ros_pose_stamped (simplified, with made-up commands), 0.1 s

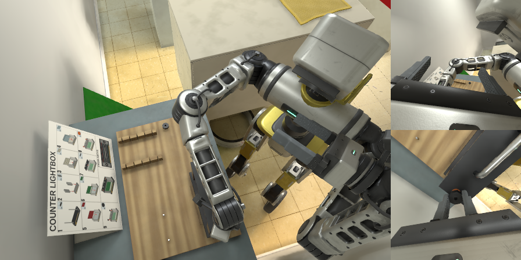R 471 27 1039, 0 0 -100, -91 -42 0, 28. L 298 18 1430, 0 -100 -6, -84 3 -53, 110. Base. Camera 576 43 1845, -31 -34 -89, -69 72 -3
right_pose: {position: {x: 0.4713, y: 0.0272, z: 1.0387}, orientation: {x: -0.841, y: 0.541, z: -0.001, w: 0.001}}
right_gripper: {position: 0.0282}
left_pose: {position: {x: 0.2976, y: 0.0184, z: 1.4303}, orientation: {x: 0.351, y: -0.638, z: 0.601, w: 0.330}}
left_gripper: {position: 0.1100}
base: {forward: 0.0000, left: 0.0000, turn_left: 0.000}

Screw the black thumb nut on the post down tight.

right_pose: {position: {x: 0.4711, y: 0.0271, z: 1.0389}, orientation: {x: -0.715, y: 0.699, z: -0.001, w: 0.001}}
right_gripper: {position: 0.0012}
left_pose: {position: {x: 0.2977, y: 0.0184, z: 1.4303}, orientation: {x: 0.352, y: -0.638, z: 0.601, w: 0.330}}
